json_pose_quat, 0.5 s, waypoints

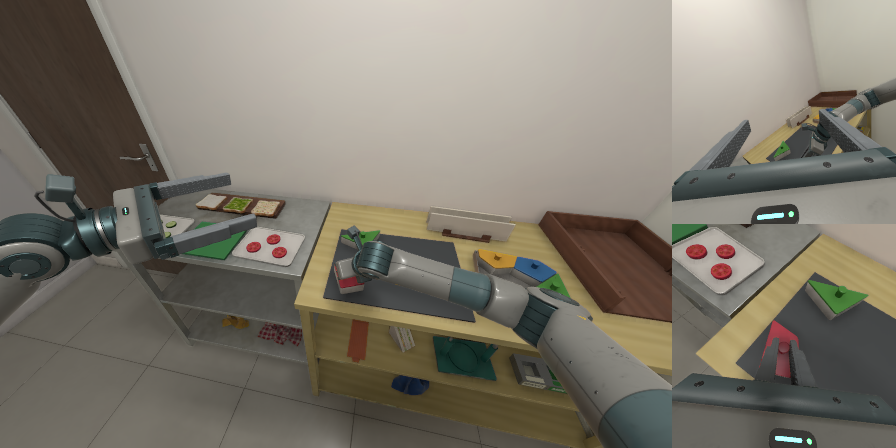R 675 11 68, 57 23 -79, 38 -92 0, 19. L 505 221 431, 63 -77 -7, -77 -62 -13, 128. Camera 141 9 669, 79 6 -61, 8 -100 0
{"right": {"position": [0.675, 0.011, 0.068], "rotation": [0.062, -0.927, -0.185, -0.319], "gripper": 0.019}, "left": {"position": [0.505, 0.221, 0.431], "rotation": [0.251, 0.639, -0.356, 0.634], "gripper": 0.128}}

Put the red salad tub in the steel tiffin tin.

{"right": {"position": [0.678, -0.034, 0.139], "rotation": [0.065, -0.926, -0.193, -0.319], "gripper": 0.000}, "left": {"rotation": [0.250, 0.639, -0.356, 0.634]}}
